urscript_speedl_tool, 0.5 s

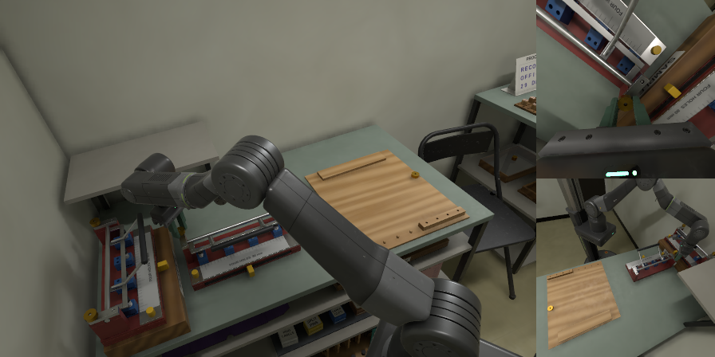R -338 726 682, 0 100 0, -41 0 -91, 25. Base. Camera 851, -6 63 77, 99 10 0

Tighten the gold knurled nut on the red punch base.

speedl(in_tool([0.001, -0.001, 0.000, 0.00, 0.00, 2.12]), a=5)
rq_move(203)
set_base([0.000, 0.000, 0.000])
